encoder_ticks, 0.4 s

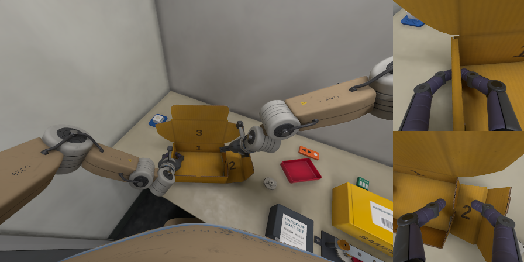R joints 94 21 -124 111 -48 -32 -104, 413 -148 124, 41 14 -90, 16 -98 -8, 42, tips 0 -30 146, 0 29 147. L joints 63 11 -127 90 -2 -74 -145, 440 108 37, 78 -2 -62, -5 -100 -3, 2, tips 0 9 144, 0 -10 145. Torso joints 598. Base. Head 0 52. Camera 91 0 661, 62 0 -79, 0 -100 0
3115,2285,643,3315,1504,1688,859,42,0,-30,146,0,29,147,2759,2178,598,3076,2024,1206,404,2,0,9,144,0,-10,145,598,0,0,2048,2049,2635

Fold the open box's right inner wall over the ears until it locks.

3147,2563,660,3319,1605,1933,692,43,0,-30,146,0,30,146,2763,2147,539,3051,2064,1195,424,0,0,-17,128,0,30,117,598,0,0,2048,2049,2635
